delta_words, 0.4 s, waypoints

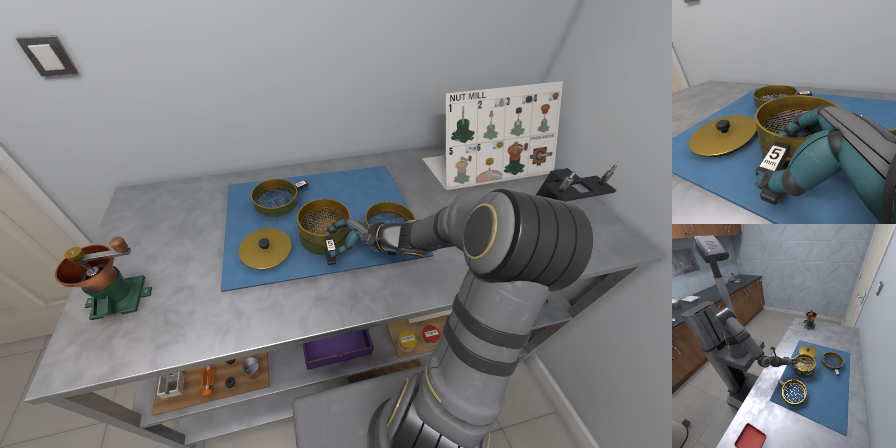R -9 566 470, -74 66 -13, -22 -6 97, 44, tips 15 11 105, 19 68 105, 3 68 105. Base. Head -13 46. Camera 648, 0 73 69, 100 0 0

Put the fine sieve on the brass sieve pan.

R down 9 away 1 tipaway 0 close 15t502544483i499472492m500484496 B500500500
